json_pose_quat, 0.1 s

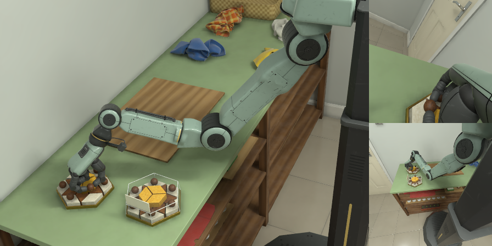R 682 357 844, 0 0 -100, 57 82 0, 10, tips 22 35 129, 24 75 130, 8 53 80, -13 50 71. Base. Camera -228 1336 1996, 39 -72 -58, -90 -42 -8
{"arm": {"position": [0.682, 0.357, 0.844], "rotation": [0.001, 0.298, 0.955, 0.000], "gripper": 0.010, "thumb": [0.022, 0.035, 0.129], "index": [0.024, 0.075, 0.130], "middle": [0.008, 0.053, 0.080], "ring": [-0.013, 0.050, 0.071]}, "base": [0.000, 0.000, 0.000]}

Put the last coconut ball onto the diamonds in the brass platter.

{"arm": {"position": [0.683, 0.358, 0.835], "gripper": 0.006, "thumb": [0.022, 0.037, 0.128], "index": [0.025, 0.071, 0.129]}}
